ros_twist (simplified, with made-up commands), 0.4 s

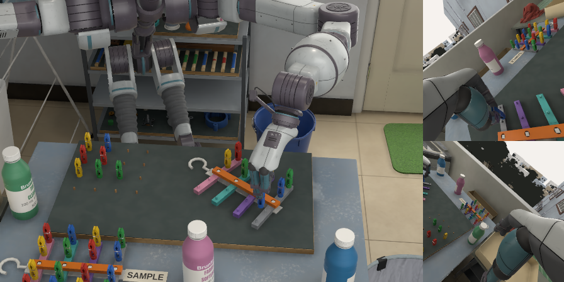R 550 -479 363, 0 0 -100, 100 0 0, 119, tips 21 -14 152, 30 130 154, 6 130 155. L 929 125 105, 4 -3 -100, -78 62 -5, 0, tips 21 -43 153, 24 -69 155, 9 -55 79. Camera 2087 -288 1240, -76 19 -63, 25 97 -1

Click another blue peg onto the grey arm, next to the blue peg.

right_twist: {linear: {x: 0.000, y: 0.000, z: 0.000}, angular: {x: 0.00, y: 0.00, z: 0.00}}
right_gripper: {position: 0.119}
right_thumb: {thumb_x: 0.000, thumb_y: 0.000, thumb_z: 0.000}
right_index: {index_x: 0.000, index_y: 0.000, index_z: 0.000}
right_middle: {middle_x: 0.000, middle_y: 0.000, middle_z: 0.000}
left_twist: {linear: {x: 0.012, y: 0.023, z: -0.005}, angular: {x: -0.01, y: -0.01, z: -0.03}}
left_gripper: {position: 0.000}
left_thumb: {thumb_x: 0.000, thumb_y: 0.000, thumb_z: 0.000}
left_index: {index_x: 0.000, index_y: 0.000, index_z: 0.000}
left_middle: {middle_x: 0.000, middle_y: 0.000, middle_z: 0.000}
